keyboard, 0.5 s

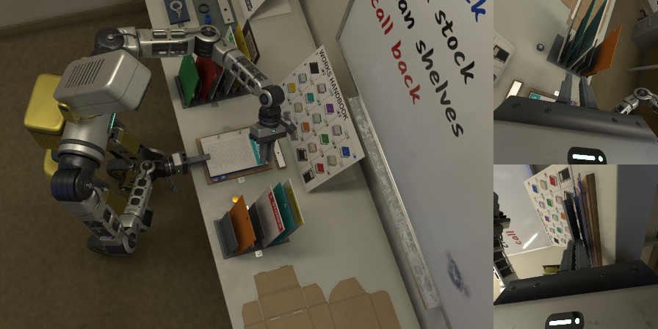R -24 1877 714, 96 4 28, -4 100 -1, 3. L 164 1663 633, -2 74 -67, -84 -38 -40, 15. Base. Camera 1916, 6 94 35, 100 -6 0

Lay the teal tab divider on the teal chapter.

R> x3 L> d34 r25 s48 k11 e4 l13
